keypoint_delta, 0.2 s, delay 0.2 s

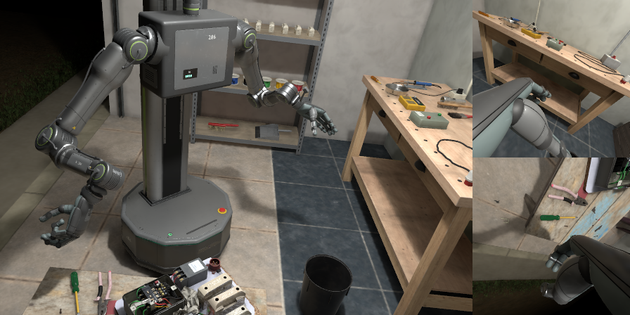R -487 812 854, -96 28 -8, 28 80 -53, 33, tips 18 30 148, 28 82 149, 7 81 149, -12 48 79, -26 46 71. L 483 729 1525, 40 61 -69, -82 -11 -57, 114, tips 18 13 147, 25 -124 148, 5 -124 149, -15 -125 145, -33 -123 122. Camera 1015, 5 51 86, 99 -10 0

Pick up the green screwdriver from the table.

R510496475515540555511528526t500500500i500500500m500500500r499500500l500500500 L500500500500500500500500500
